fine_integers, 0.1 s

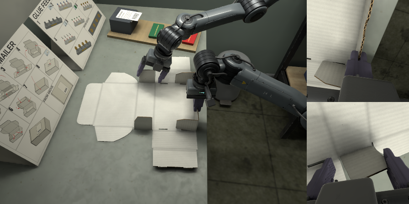R 682 -115 43, 37 -3 -93, 93 -6 37, 85. L 512 76 68, 0 1 -100, -100 7 0, 2. Base. Camera 689 629 791, -2 -63 -78, -100 3 0
68223,-11542,4298,20739,19326,3705,8544,51243,7621,6837,-21356,22976,44,248,0,0,0

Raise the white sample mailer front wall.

65930,-11273,5333,21307,19837,2970,8475,51203,7603,6637,-21461,22926,-30,13,-11,-6,-1
